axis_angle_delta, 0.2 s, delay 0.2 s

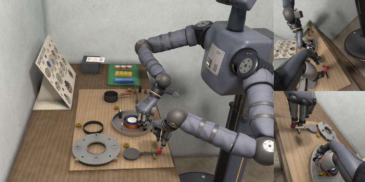R 430 28 907, 3 3 -100, 89 46 4, 6, tips 14 34 123, 24 55 125, 6 56 125, -10 43 56, -22 42 51. L 412 203 937, 17 -3 -98, 14 99 -1, 28, tips 15 -25 125, 24 -68 125, 6 -67 125, -10 -40 66, -21 -39 59. Base. Camera 798 1145 1732, -24 -84 -48, -97 24 5

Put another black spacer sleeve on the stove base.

right position: 0.0 -0.1 0.6; rotation: -0.77 0.59 -0.26 0.2; gripper: 1.2; thumb: 0.0 -0.3 0.0; index: 0.0 0.3 0.0; middle: 0.0 0.3 0.0; ring: 0.0 0.0 0.0; little: 0.1 -0.1 0.1
left position: 0.0 0.0 0.0; gripper: 2.7; thumb: 0.0 0.0 0.0; index: 0.0 0.0 0.0; middle: 0.0 0.1 0.0; ring: 0.0 0.0 0.0; little: 0.0 0.0 0.0
